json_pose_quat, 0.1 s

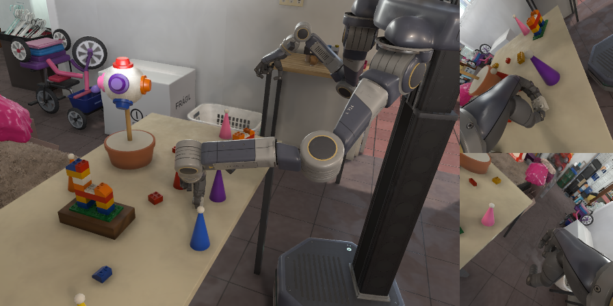R 372 -390 951, 0 0 -100, 98 -18 0, 26, tips 16 19 107, 16 75 108, 6 44 74, -10 40 66, -21 39 60. L 551 269 786, 0 0 -100, -10 99 0, 26, tips 15 -25 124, 24 -66 125, 6 -66 125, -10 -40 60, -21 -40 55. Base. Camera 407 1106 1422, 6 -87 -49, -99 -10 5
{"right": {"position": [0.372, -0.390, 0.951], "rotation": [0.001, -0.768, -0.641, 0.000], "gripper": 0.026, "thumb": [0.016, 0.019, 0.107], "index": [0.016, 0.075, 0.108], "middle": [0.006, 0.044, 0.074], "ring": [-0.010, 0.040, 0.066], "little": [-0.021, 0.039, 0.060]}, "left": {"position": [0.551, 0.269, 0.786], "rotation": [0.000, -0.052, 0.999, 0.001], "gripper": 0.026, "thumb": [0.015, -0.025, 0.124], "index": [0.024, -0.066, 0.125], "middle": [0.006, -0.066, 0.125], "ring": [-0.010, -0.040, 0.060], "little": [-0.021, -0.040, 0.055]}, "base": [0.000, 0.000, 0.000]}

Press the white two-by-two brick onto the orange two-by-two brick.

{"right": {"position": [0.372, -0.391, 0.951], "thumb": [0.016, 0.018, 0.107], "middle": [0.006, 0.043, 0.073], "little": [-0.021, 0.039, 0.059]}, "left": {"position": [0.552, 0.244, 0.811], "rotation": [0.000, -0.083, 0.997, 0.001], "gripper": 0.011, "thumb": [0.017, -0.046, 0.118], "index": [0.023, -0.056, 0.122], "middle": [0.006, -0.056, 0.122], "ring": [-0.010, -0.040, 0.059], "little": [-0.021, -0.040, 0.054]}}
